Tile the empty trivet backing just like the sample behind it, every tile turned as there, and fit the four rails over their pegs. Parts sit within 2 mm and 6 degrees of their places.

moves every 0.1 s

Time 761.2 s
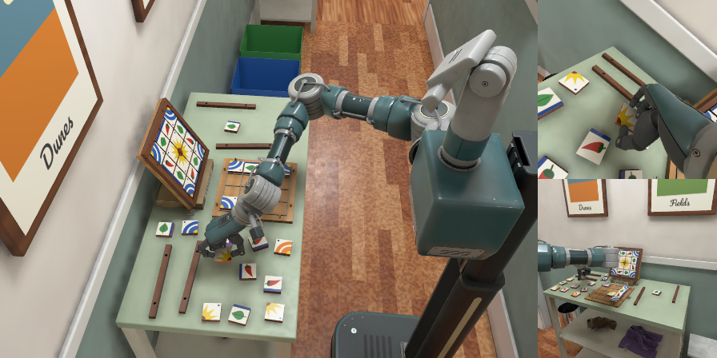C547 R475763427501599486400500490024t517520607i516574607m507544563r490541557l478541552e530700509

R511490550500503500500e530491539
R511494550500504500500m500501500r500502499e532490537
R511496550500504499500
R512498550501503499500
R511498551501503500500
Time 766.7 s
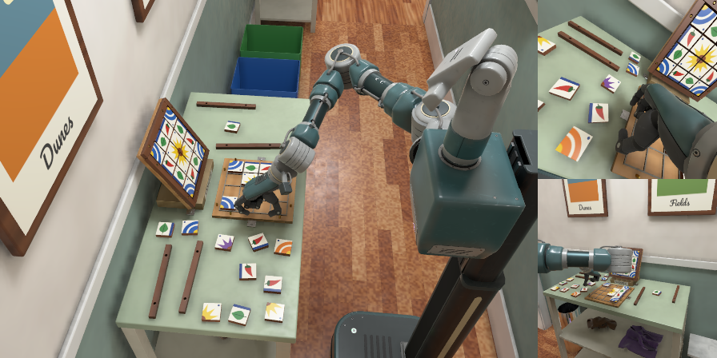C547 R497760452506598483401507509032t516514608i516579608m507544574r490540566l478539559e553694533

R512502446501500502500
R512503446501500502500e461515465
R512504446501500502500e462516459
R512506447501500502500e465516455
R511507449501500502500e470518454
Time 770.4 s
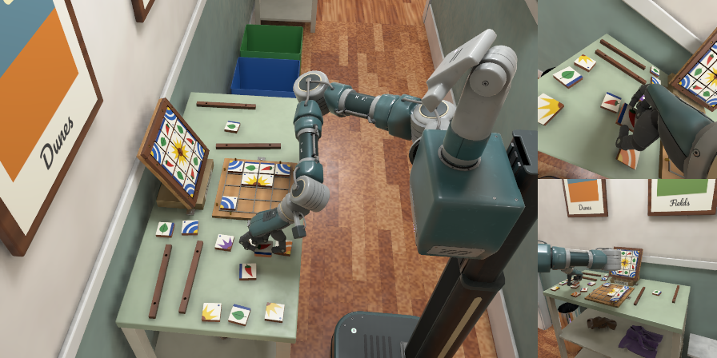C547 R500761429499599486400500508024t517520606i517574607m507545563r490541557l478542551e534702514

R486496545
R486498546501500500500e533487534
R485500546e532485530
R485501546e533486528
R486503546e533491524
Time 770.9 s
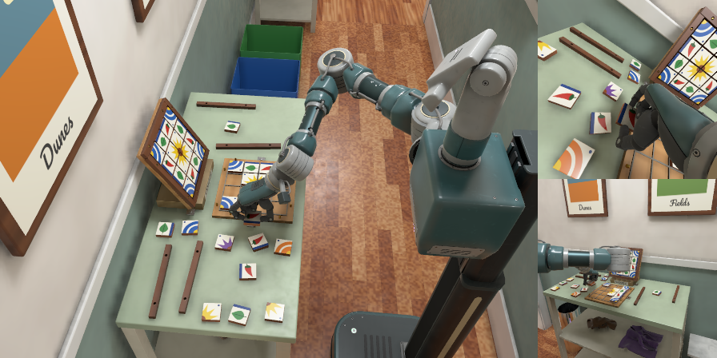C547 R492761454499599486400500508024t517520606i517574607m507545563r490542556l478542551e550695531

R487505544e530492520
R488507539
R491507530
R494508520
R497506510
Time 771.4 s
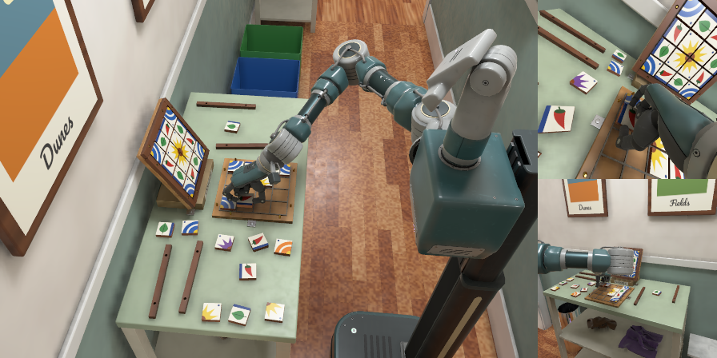C547 R486764470499599486400500508024t517520606i517574607m507545563r490542556l478542551e561693538

R499504504
R501501500
hold
hold
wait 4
R501504499504500505500
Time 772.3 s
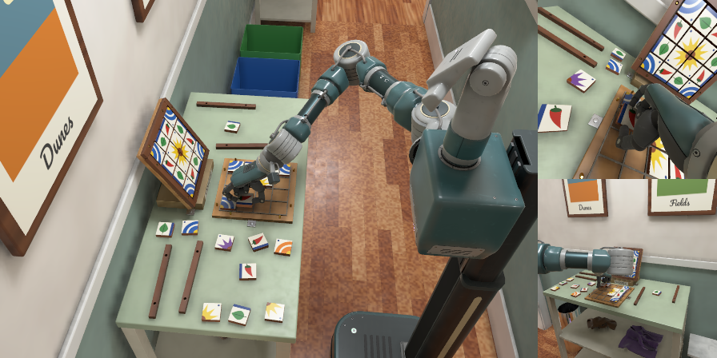C547 R486765471499599486400500508024t517520606i517574607m507545563r490542556l478542551e562693538

R500508499507501510500
R501511500507501512500
R500510500505500512500
R501506499503500508500
R501502498500500504500
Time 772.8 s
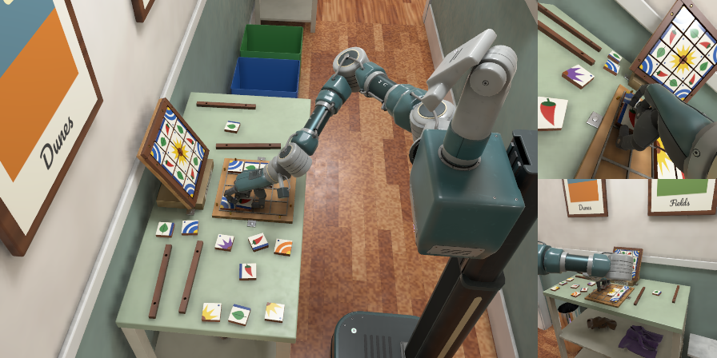C547 R485770472483598495402483507024t517520606i517574607m507545563r490542556l478542551e562699537

R501500496498500501500
R502500496496499501500
R503500497494499501500
R505500500494499501500t501507498i500492498r500501500
Rt500502500i500497500
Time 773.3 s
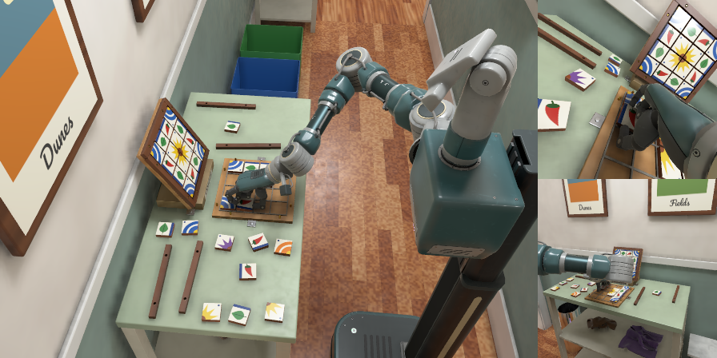C547 R486770471480597488402481508024t516520606i517574607m507545563r490542556l478542551e565699539

R501500500t500499500i501500500r500499500
R499500499t500498500i501501500r500499500
R499499499t499498500i500502499
R499498499t498497500i499502499
R499497499t498496501i499503502
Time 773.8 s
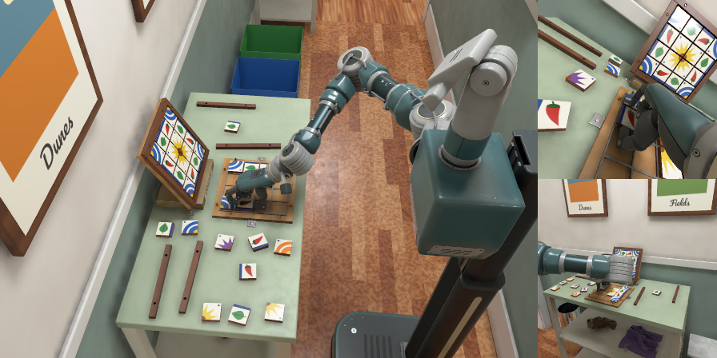C547 R486770471480597487402481508028t515518606i517577607m507545563r490542556l478542551e566699539

R500497500t500496501i500502502
Rt501497501i500501501m500499504r500499502l500499501
R501499499t501499501m500498507r500499506l501498505
Ri499500500m500498507l500498504
R500498499m500500506l501498506
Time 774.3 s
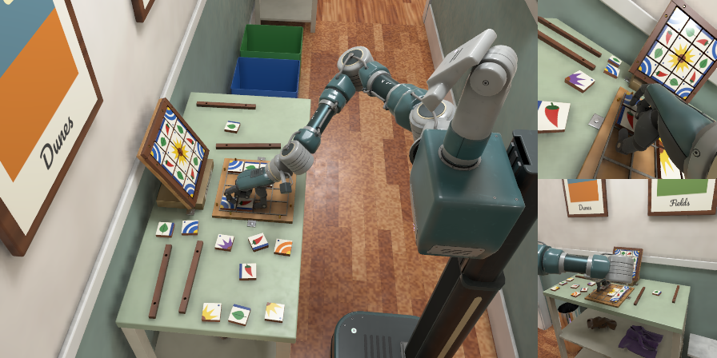C547 R486769471480597487402481508032t515514608i516579609m507543569r490541561l478540554e566699539

R501493499m500501505r500500502
R501487497r500500502l501500504
R501482487500501499500r500500502l500500502e492492498
R501481475500502498500r500500502
R500485461500502497500r500500502l500500501
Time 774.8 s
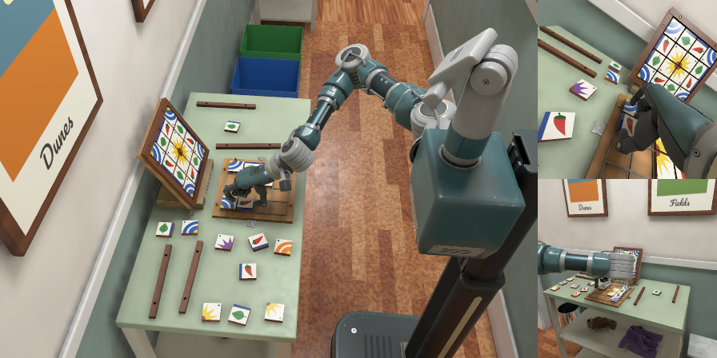C547 R486762466481597487402482509032t515514608i516579609m507544574r490541564l478539559e562697538

R501491452500502497500
R501494448500503497500e457508471
R501496447500503497500e457509467
R500498447500503497500e459510464
R501500447499503497500e462510460
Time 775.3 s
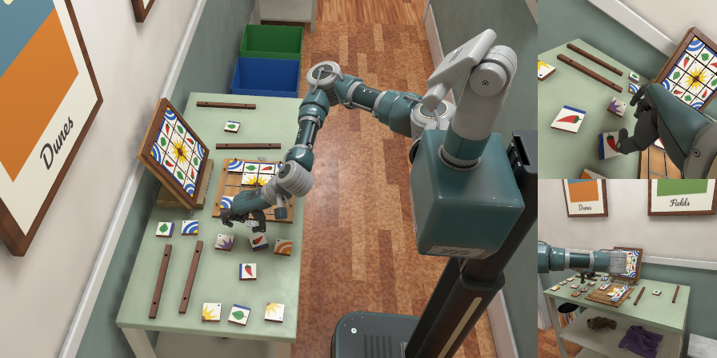C547 R486760440486598488402488514032t515514608i516579609m507544574r490541566l478539560e541701522

R501500448499503497500e465509457
R501501448500502497500e468509455
R501502448500502497500e472511453
R501503448500503497500e475510451
R500505448500503497500e479510450
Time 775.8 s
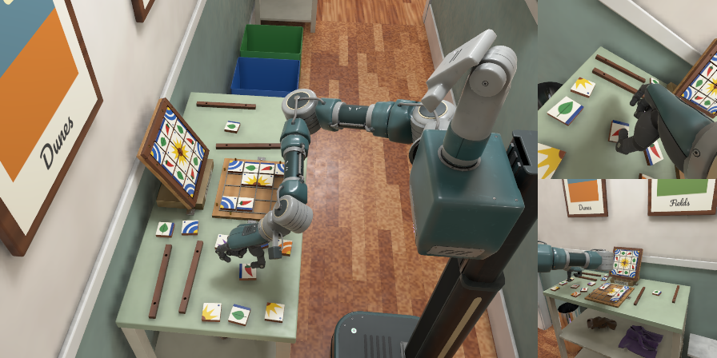C547 R486761414491599488402493519032t515514608i516579609m507544574r490541566l478539560e525706497

R500506448499502498500e484511450
R501507451499502498500e488510452
R501508456499503497500e491507455
R501509466500503497500e495507465
R501508476499502498500
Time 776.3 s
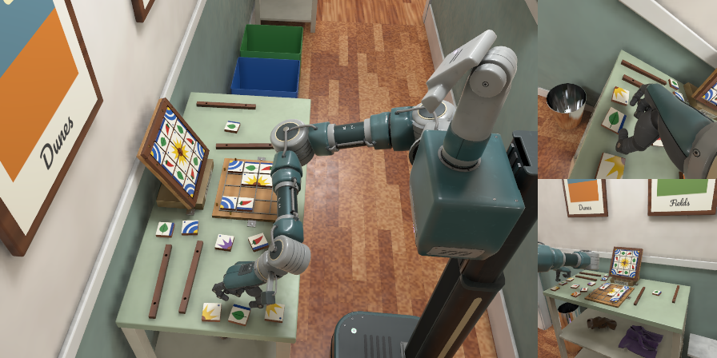C547 R486764392495599487403498523032t515514608i516579609m507544574r490541566l478539560e519711474

R501506487499501499500
R500504495
R501503498500500500500
R501501499
hold
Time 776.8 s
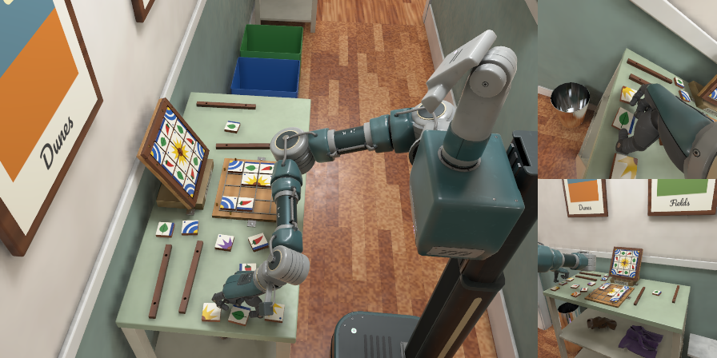C547 R486767387497599487403500525032t515514608i516579609m507544574r490541566l478539560e519713470

hold
hold
R500508499
R500515499
R501517499
R501512499t501503499i501498499
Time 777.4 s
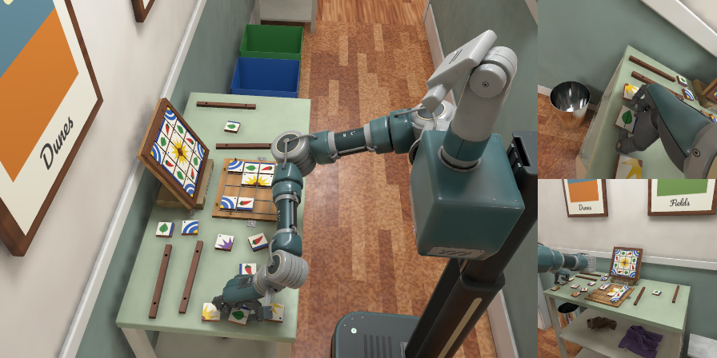C547 R486771387497599487403500525032t515514608i516579609m507544574r490541566l478539560e520715470

R501508499t501509499i501492499
R501504499t501508500i500497500
Rt500503499i500497499r500500499l501500499
Rt500504498i501494497m500500497r500500497l501500497
R501502500t501507497i502490496
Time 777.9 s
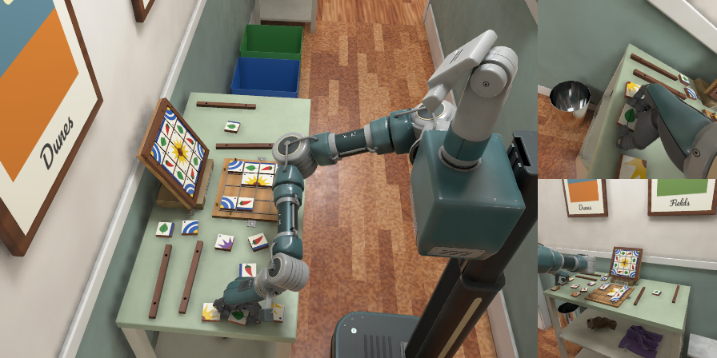C547 R486773386496599487403499525025t516520607i516575607m507544573r490541565l479539559e521716469

Rm500500497r500500497l501500497
Rt501510498i502490498m500500497r500500497l501500497
Rm500500497
Rm500500497r500500497l500500498
R501497500m500500497r500501497l500500498
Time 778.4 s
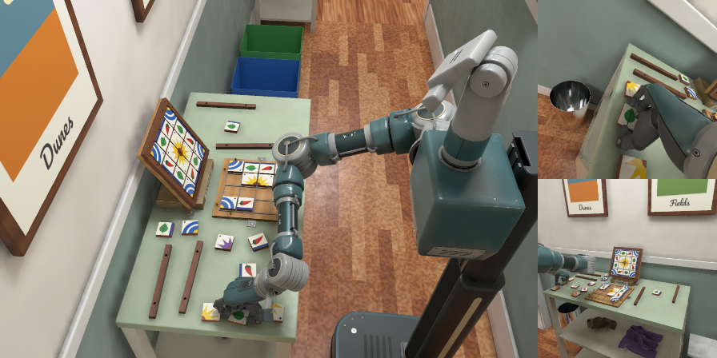C547 R486773387496599486403499525024t517520607i517574607m507544568r490540560l479539555e521716469

R501491500
R501483503500492500500i501491497m500500497r500501498l500501498e496486511
R502479507500484500500
R502481513500481500500
R503487516500480500500t501510497m500501498r499501499l500501499
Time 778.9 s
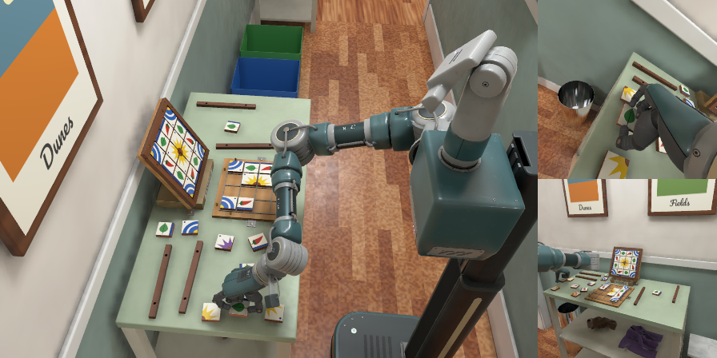C547 R487767389498599486401500511024t516520607i517574607m507544564r490541557l479540552e520710477

R503491517500480500500
R503493517500480500500e506486533
R503494517500480500500e507485532
R503495517500480500500e509487531
R504496518500480500500e510486530
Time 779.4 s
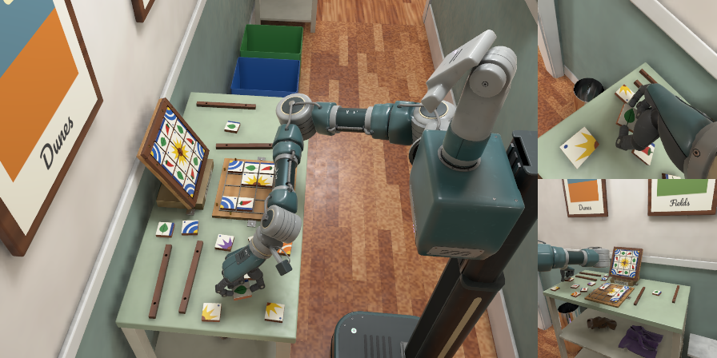C547 R488763398503599487403500475025t517520607i517574607m507545563r490542557l478541551e523704494

R504496518500480500500
R504496518500480500500
R503497518500480500500
R503497518500480500500
R503499518501480500500
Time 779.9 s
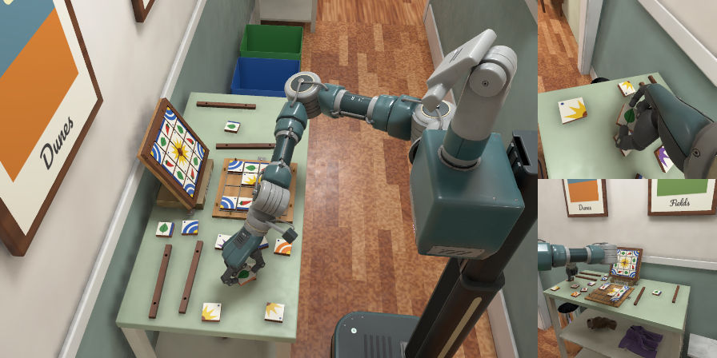C547 R489761408508599488418500443025t517520607i517574607m507545563r490542557l478541551e528696507

R504499517501480500500
R504498517500480500500
R503498518500480500500
R503498518500480500500
R504498517500479500500
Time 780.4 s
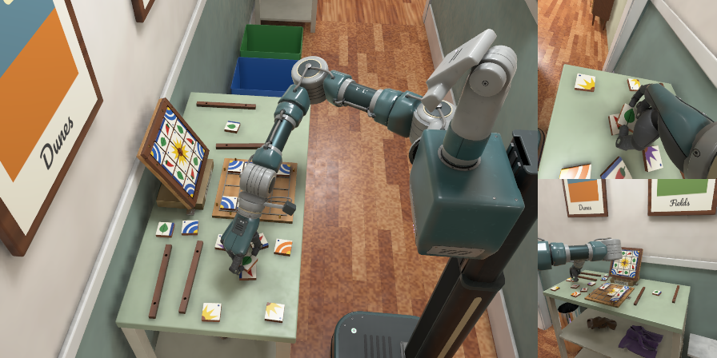C547 R491760419511599492446500416025t517520607i517574607m507545563r490542557l478541551e532690514

R504498518500479500500
R504499518500479500500
R504500518500480500500
R504500517500480500500
R504500518501480500500
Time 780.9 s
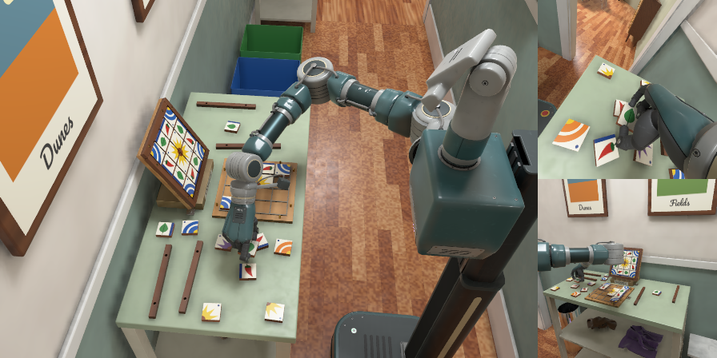C547 R492760428513599496476499403025t517520607i517574607m507545563r490542557l478541551e536694518

R503499518501480500500
R503499518501480500500e499504498
R504500518500479500500e498500498
R504500518500479500500e497500497
R503500518500480500500
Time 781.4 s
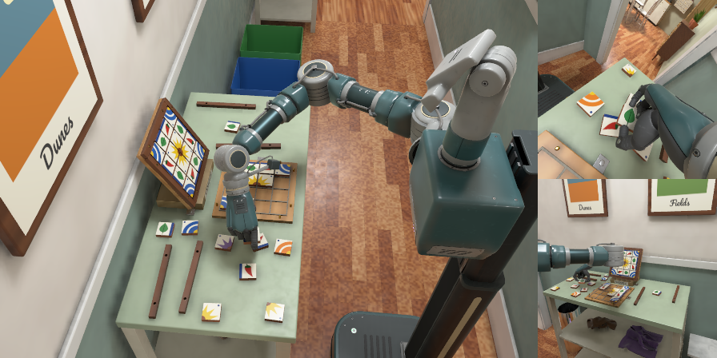C547 R493760439513599501516499401025t517520607i517574607m507545563r490542557l478541551e536696518

R503500517501480500500
R504501517501480500500
R504501517501480500500
R504501518501480500500
R504501518501480500500
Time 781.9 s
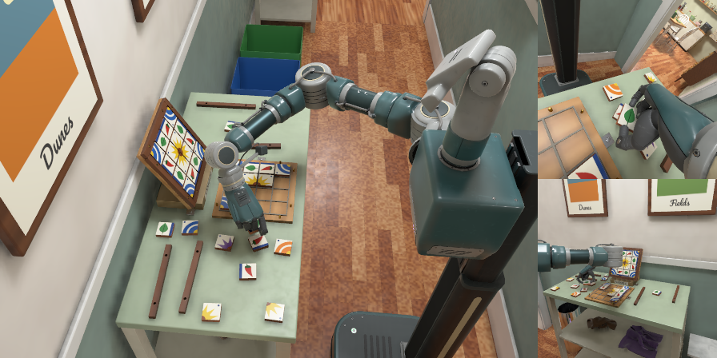C547 R495760449512599506550500413025t517520607i517574607m507545563r490542557l478541551e534697516

R504501518500480500500
R503501517500480499500e495498494
R503501517501481500500e494496494
R504501517501480500500e495496495
R504501518501480500500
